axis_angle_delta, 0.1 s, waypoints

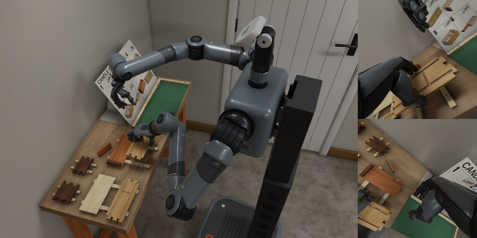R 629 27 200, -52 -10 -85, 85 7 -53, 43, tips 17 17 124, 26 77 125, 6 77 124, -13 40 67. L 498 132 104, 17 1 -99, -97 -16 -17, 70, tips 16 -4 124, 28 -90 125, 6 -91 124, -13 -42 57. Base. Camera -102 900 1162, 33 -64 -70, -90 -44 -3

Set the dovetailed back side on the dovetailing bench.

right position: 0.0 -0.1 0.1; rotation: 0.06 -0.90 -0.43 0.3; gripper: 4.3; thumb: 0.0 0.0 0.0; index: 0.0 0.0 -0.1; middle: 0.0 0.0 0.0; ring: 0.0 0.0 0.0
left position: 2.8 -2.3 1.5; rotation: 0.10 -0.99 0.00 17.1; gripper: 5.5; thumb: 0.4 -3.7 -0.5; index: -0.1 1.9 -0.1; middle: 0.0 2.0 -0.3; ring: 0.0 -0.1 -0.1
base: 0.0 0.0 0.1
